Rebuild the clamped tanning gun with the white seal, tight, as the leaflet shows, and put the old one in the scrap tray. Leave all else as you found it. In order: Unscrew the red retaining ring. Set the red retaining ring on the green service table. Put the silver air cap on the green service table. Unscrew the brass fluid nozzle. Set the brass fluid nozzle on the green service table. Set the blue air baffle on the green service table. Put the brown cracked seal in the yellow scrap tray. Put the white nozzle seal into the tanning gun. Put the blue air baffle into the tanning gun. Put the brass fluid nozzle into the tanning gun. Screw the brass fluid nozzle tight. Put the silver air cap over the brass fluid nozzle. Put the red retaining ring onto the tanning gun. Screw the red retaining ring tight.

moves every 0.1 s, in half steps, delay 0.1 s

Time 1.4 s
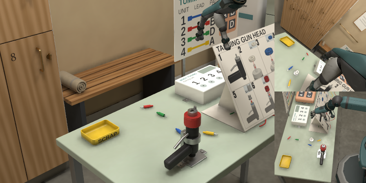C526 R549598529500600500443500582096t515488623i521606624m504606625e620549436

hold
Rm500498500
Ri498500500m500481499
Ri496500500m500456485
Ri495500500m501444462
Rm502457456
Ri498500500m502481467
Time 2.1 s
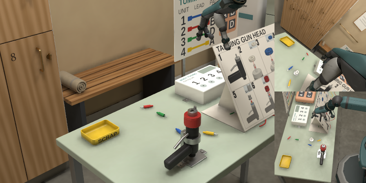C526 R549598529500600500443500582077t515488623i517605624m505554601e620549436

Rm501495486
Rm501498493
Rt500501500i499499500m500500495
R493506489500498500500t500511501i499489501
R485516474500494500500t500514501
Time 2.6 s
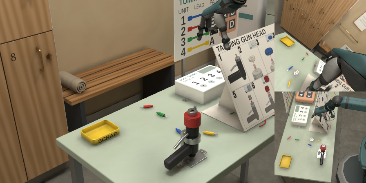C526 R549598529500600500443500582070t515489623i515604624m506543575e620549436

R476526454500488500500t500515501i500485501
R468532437500484500500t500506501i500496501
R466540425500482500500t500517500i501482500m500500499
R467544417500480500500t500505500i500496500m500499500
R471546415500480500500t500502499i500499499
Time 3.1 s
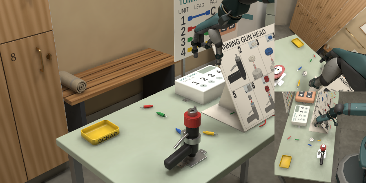C526 R543605517500600500434500575045t515505625i515588626m506544574e623549431

R474542420498482500500t500497500i500504500m500500501
R481536431498486500500
R485530446500488502500
R491518462500492502500
R494508481
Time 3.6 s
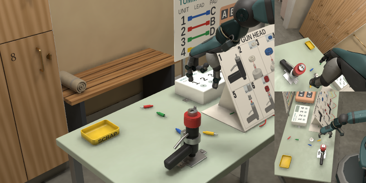C526 R538616498500600501423499564041t515508625i515585626m506544575e629549426

hold
hold
hold
hold
R487520492500496500500
R476542485500492500500
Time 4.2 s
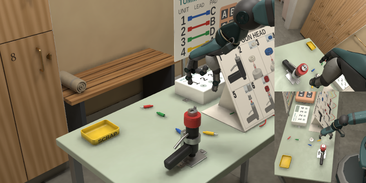C526 R537616497500600500423500563041t515508625i515585626m506544575e630549426

R468562482500492500500
R470572482500492500500
R480568485
R491556493500498500500
R499536496
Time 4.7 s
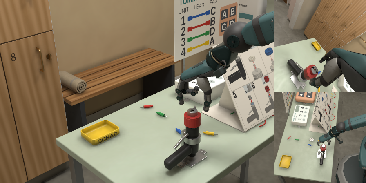C526 R531632493500600500419500558041t515508625i515585626m506544575e624549431

R500522498
R500510500
hold
hold
hold
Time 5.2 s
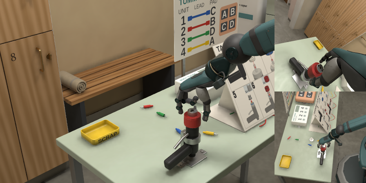C526 R530637493500600500418500558041t515508625i515585626m506544575e622549432

Rt500504500i500497500
hold
Ri500497500
Rt500503500i500496500
Rt500503500i500496500
Ri500496500
Rt500503500i500495500
Rt500503500i500495500
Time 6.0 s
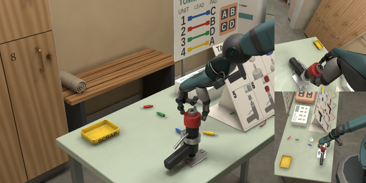C526 R530637493500600500418500558032t515514625i516579626m506544575e622549432

Rt500504500i500494500
Rt500504500i500499500
Rt500505499
Rt500501499i500496499
Rt500504499i500491498m500500499
Rt501508499i501487498m500500497
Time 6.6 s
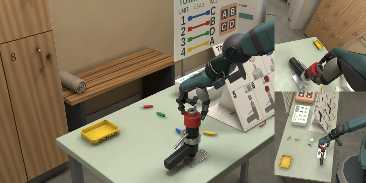C526 R530637493500600500418500558027t515518624i515576626m506544575e622549432

Rt501510499i501487498
Rm500500497
Rm500500497
Rm500500497
Rm500500497
hold
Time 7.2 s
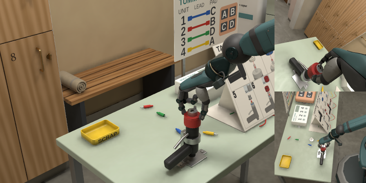C526 R530637493500600500418500558025t515519624i515575625m506544570e622549432

Rm500500497
Rt500505499i500495499m500500502
Rt500496500i500504500m500500504
Rt500495500i500505500m500500505
Rt501496500i499503500m500500504
Rt502498500
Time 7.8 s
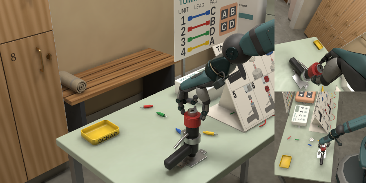C526 R530637492500600500418500558030t515516624i515578625m506544571e622549432

Ri498501500m500501502
Rt502501500i499499500m500501502
Rt501505500i500494500
Rt501512499i502488499
Rt500515498i502484498m500500501
Rt497513498i502486498
Rt496512498i503486498m500500501
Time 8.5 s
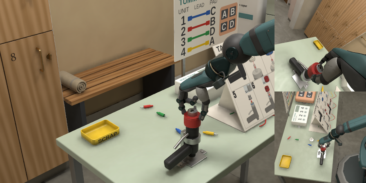C526 R530637493500600500418500558025t516519624i514575625m506544575e622549432

Rt495513498i505486498
Rt493513498i506486497
Rt491515498i507485497
Rt490516498i507484497m500500501
Rt491517498i507484497
Rt492518498i505483497
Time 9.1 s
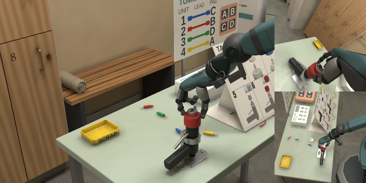C526 R531637493500600500419500558023t510521625i523573626m506544576e622549432

Rt495518498i502482497
Rt490505499i505495500
Rt490501499i505499500
hold
Rt501495500i497504500
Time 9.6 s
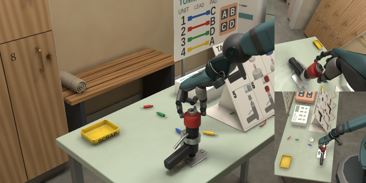C526 R531637493500600500419500558017t494525624i537570626m506544576e622549432

Rt512491500i488508500
Rt520490500i480509500
Rt521493500i480506500
Rt514500499i488499499
Rt507508499i496491499
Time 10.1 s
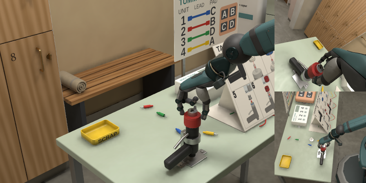C526 R531637493500600500418500558031t514515625i516579626m506544576e622549432

Rt502514498i501485498
Rt498514498i502485498
Rt496513498
Rt495513498i503485498
Rt494514498i505485498
Rt493515498i507484497
Rt493516498i508484497
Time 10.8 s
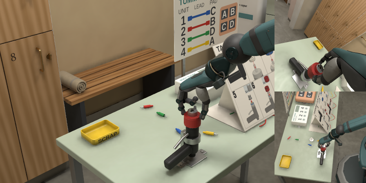C526 R530637493500600500419500558025t511520624i518575626m506544576e622549432

Rt493517499i507483497
Rt493518499i505483497
Rt495518499i503483498
Rt491505499i505495500
Rt493500499i504499500
